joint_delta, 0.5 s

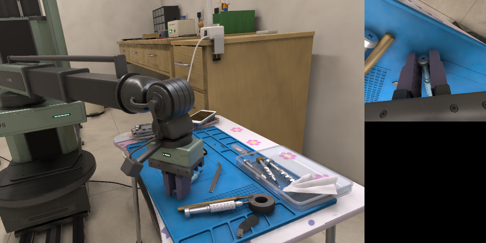R joints -27 203 206 0 -90 -99, 770 371 16, 0 0 -100, -81 -59 0, 15. Torso joints 199. Camera 1170 236 303, -88 34 -33, 38 92 -7

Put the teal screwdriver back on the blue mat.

R506501501500500494515
